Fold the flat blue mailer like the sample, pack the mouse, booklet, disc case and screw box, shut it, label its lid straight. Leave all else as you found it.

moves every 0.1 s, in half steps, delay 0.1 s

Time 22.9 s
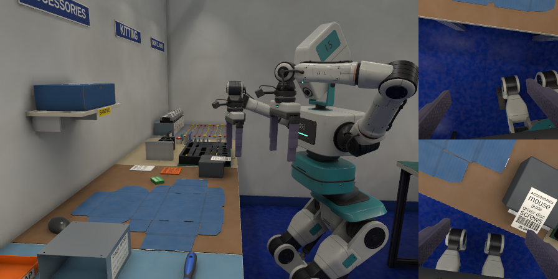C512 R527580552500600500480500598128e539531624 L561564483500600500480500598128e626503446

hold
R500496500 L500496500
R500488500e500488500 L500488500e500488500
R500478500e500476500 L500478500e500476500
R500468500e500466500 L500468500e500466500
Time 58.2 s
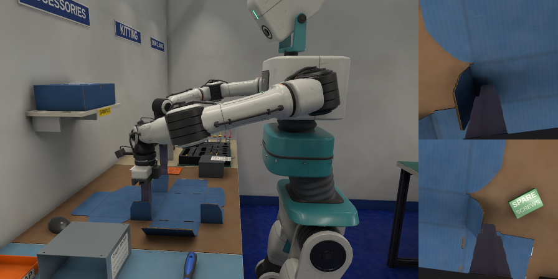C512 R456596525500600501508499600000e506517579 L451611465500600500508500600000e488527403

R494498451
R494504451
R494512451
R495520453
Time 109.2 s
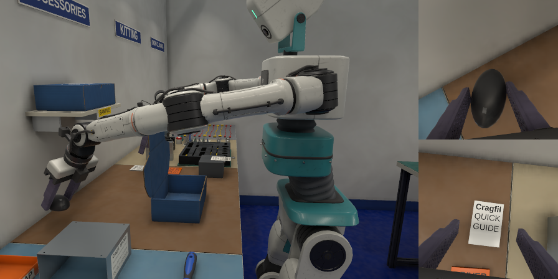C512 R423589589467594505513499599098e519513596 L389590448449582525544500590061e488517397

L605486454502496499500
L612500451502492499500
L612502451501488497500
L613504453499486498500
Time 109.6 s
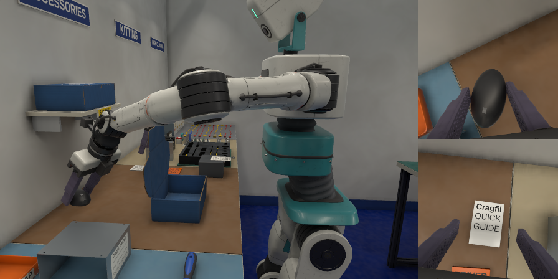C512 R423589589467594505513499599098e519512596 L410584438447581524541500591061e500509373

L612502456499484498500e566496432
L614502463499484498500e567498445
L616500473500486496500e562500455
L620502483496486482500e541496474
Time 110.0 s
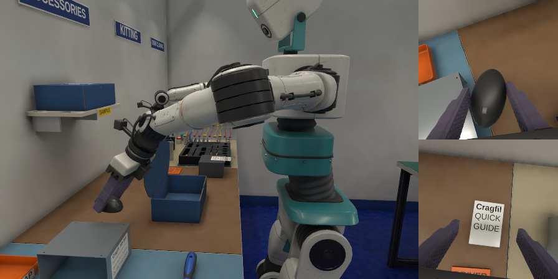C512 R423589589467594505513499599098e519513596 L439584427445582516528500596061e518508355

L621502491492484467500e515486490
L618502502491484459500e494484502
L611502518493486458500e475484518
L585502556495486470500e443488541
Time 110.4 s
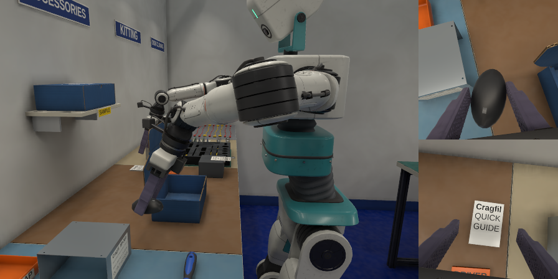C512 R423589589467594505513499599098e519512596 L461584426461592508518500598061e520506354

L555500595498486484500e412488572
L531500617500490496500
L518500621500496506500
L502502619503500520500
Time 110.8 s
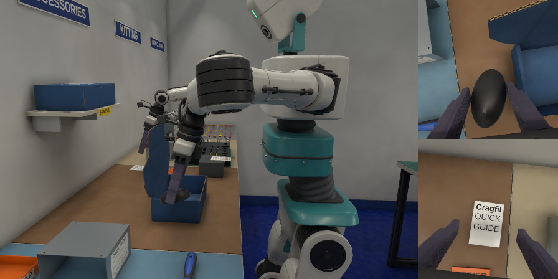C512 R423588589467594505513499599098e519512596 L475584443473596502509500600061e504504369

L488506616503500531500e432516615
Re500502500 L481536597503500537500e447534614
Re501502502 L483570573504500539500e466562598
L491596540505502526500e487576563
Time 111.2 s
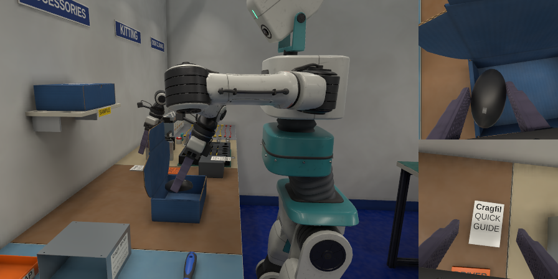C512 R423589589467594505513499599098e519513596 L474590469450587503508501600061e487512400

L498606511502502512500e501574532
L499580498e505552509
L500540496e504524499
L501514497e501506497
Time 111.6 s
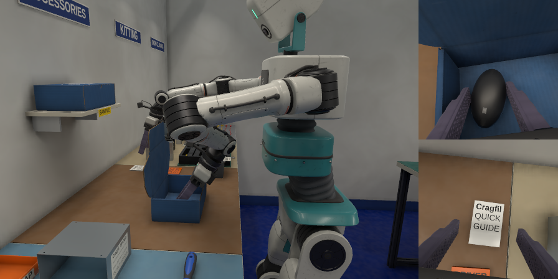C512 R423589589467594505513499599098e519513596 L473607473443582505508500600061e487523405

hold
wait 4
L499498498
hold
hold
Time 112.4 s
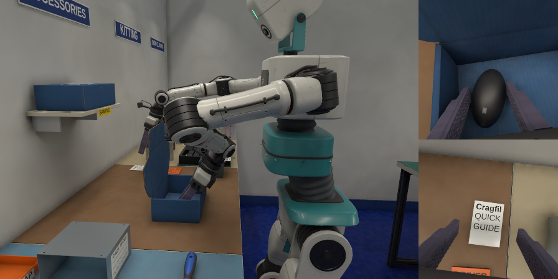C512 R423589589467594505513499599098e519513596 L473609472443582505508500600061e488524404

hold
L500500500500500500511
hold
hold
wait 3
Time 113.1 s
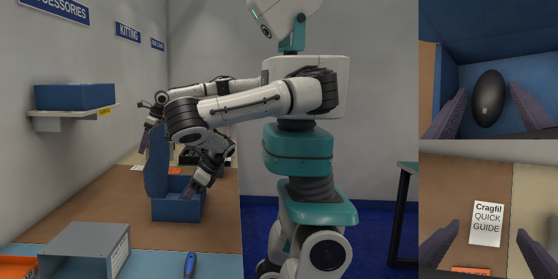C512 R423589589467594505513499599098e519513596 L473609472443582505508500600072e488524404

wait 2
R492520501499500498500 L502484499
R477556502497500493500 L499458498
R473584502496500491500 L497430499500500500497e496456489
R481594501498500490500 L499408498e495438487
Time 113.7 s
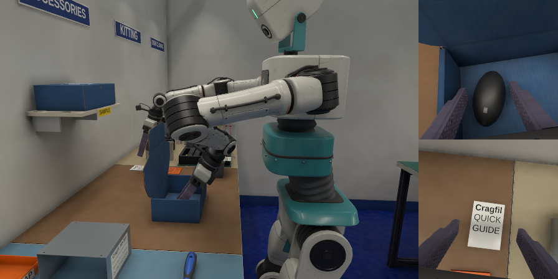C512 R421594590469595504513500599098e515516592 L473604472443582505509500600072e487521403

R490576502500500494497 L499400485500500487500
R497546499 L494408462496498467497
R500520500 L491430435497500452500
R498506501 L490458412497500446497
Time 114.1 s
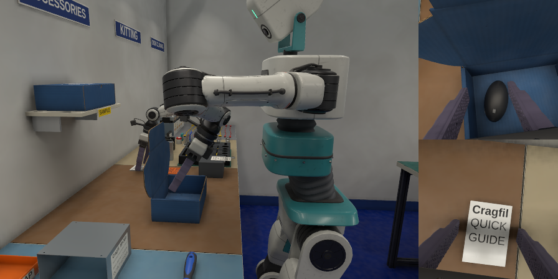C512 R418610590474597502513501599098e508525580 L472584468453588503508500600066e489506395

R498502501500500500497 L489476397497500446500
R499502498 L488484394497500446497
R500502500500500500497 L488484394497500458500
L490484395499500481497e548496441
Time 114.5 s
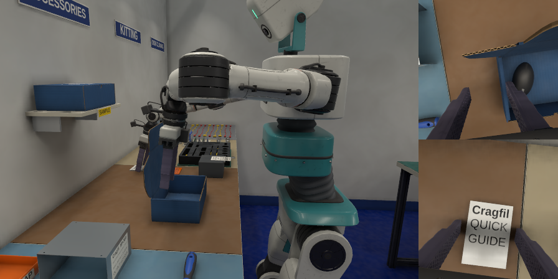C512 R418611590474597503513501599092e507526580 L469577447492600501508500600060e499502375

R501500502500500500497 L492490417e544492451
L499496462498500501497e520496480
R500502500500500500497 L500500494
L499502503498500501497
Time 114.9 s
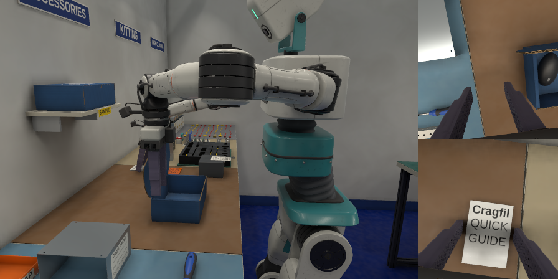C512 R418611590474597503513501599085e508526580 L467574430500600501508499600054e507501366

R500500500500500500497
L500500500500500500497
R500500500500500500497
L500500500500500500497
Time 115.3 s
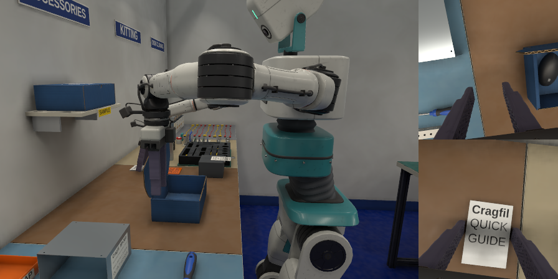C512 R418611590474597503513501599079e508526580 L467574430500600501508499600048e506501366

R500500500500500500497
L500500500500500500497
R500500500500500500497
L500500500500500500497
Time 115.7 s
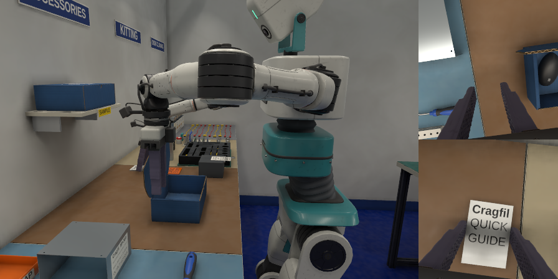C512 R418611590474597503513501599074e508526580 L467574430500600501508499600042e506501366

R500500500500500500497
R500500500500500500497 L500500500500500500497
R500500500500500500497
R500500500500500500497 L500500500500500500497
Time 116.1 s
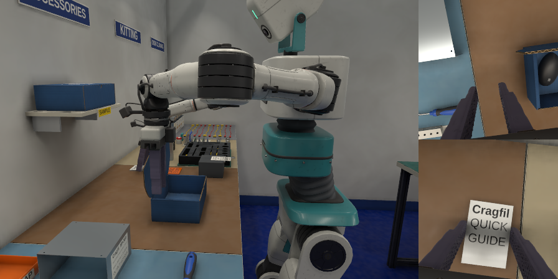C512 R418611590474597503513501599073e508526580 L467574430500600501508499600036e506501366

hold
L500500500500500500497
R500490500
R500472500500500500497
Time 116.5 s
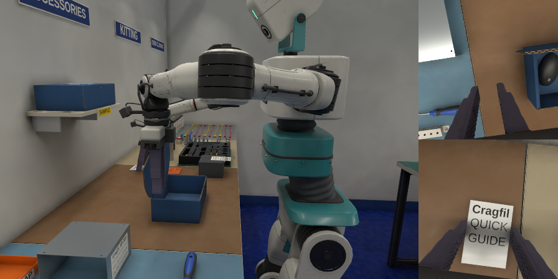C512 R418611590474597503513501599073e508526580 L467574430500600501508499600030e506501366

R498436501
R500400500e508444531
R518396487e522438547
R546414470e543448563
